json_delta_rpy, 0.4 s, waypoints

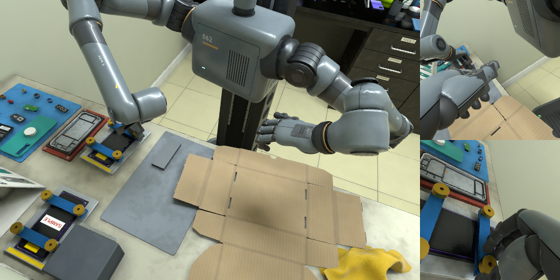R 417 -132 872, -2 1 -100, -26 -97 0, 29, tips 17 24 124, 26 69 124, 6 69 125, -13 40 66. L 296 287 1003, -20 -11 -97, -12 99 -9, 0, tips 67 -95 79, 27 -81 105, 6 -85 111, -16 -79 106. Camera 755 349 1516, -55 -33 -77, -57 82 5

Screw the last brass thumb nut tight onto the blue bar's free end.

{"right": {"position": {"x": -0.3, "y": 1.9, "z": 0.6}, "rotation": {"roll": 0.0, "pitch": -0.4, "yaw": 54.4}, "thumb": {"thumb_x": 0.1, "thumb_y": -0.1, "thumb_z": 0.0}, "index": {"index_x": -0.2, "index_y": -0.6, "index_z": 0.2}, "middle": {"middle_x": 0.0, "middle_y": -0.2, "middle_z": 0.0}, "ring": {"ring_x": 0.0, "ring_y": 0.0, "ring_z": -0.4}}, "left": {"position": {"x": 0.0, "y": -0.2, "z": 0.3}, "thumb": {"thumb_x": -0.5, "thumb_y": -0.3, "thumb_z": -0.1}, "index": {"index_x": 0.4, "index_y": 0.5, "index_z": 0.4}, "middle": {"middle_x": 0.0, "middle_y": -0.1, "middle_z": 0.0}, "ring": {"ring_x": 0.0, "ring_y": -0.1, "ring_z": -0.7}}}
